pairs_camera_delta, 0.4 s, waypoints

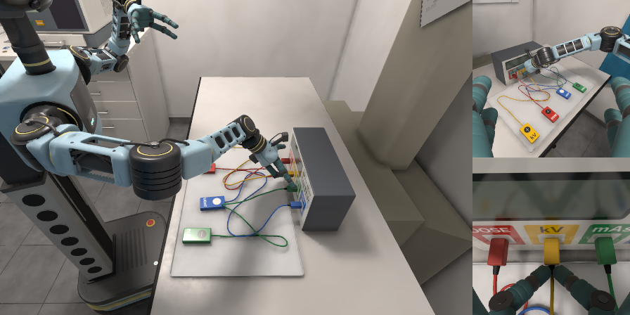R 162 39 812, 68 54 50, 1 67 -74, 112, tips 19 -92 115, 19 92 115, -19 9 130, -19 -8 130. L -260 -407 797, 62 71 -34, -73 37 -57, 112, tips 19 66 131, 19 -66 131, -19 -66 131, -19 66 131. Base. Camera 1457, 1 -74 -67

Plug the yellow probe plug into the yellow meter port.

R: position x=-1 y=+0 z=-1 thumb thumb_x=+0 thumb_y=+0 thumb_z=+0 index index_x=+0 index_y=+0 index_z=+0 middle middle_x=+0 middle_y=-5 middle_z=-2 ring ring_x=+0 ring_y=+9 ring_z=-3 | L: position x=+0 y=+0 z=+0 | base forward=+0 left=+0 turn_left=+0.0
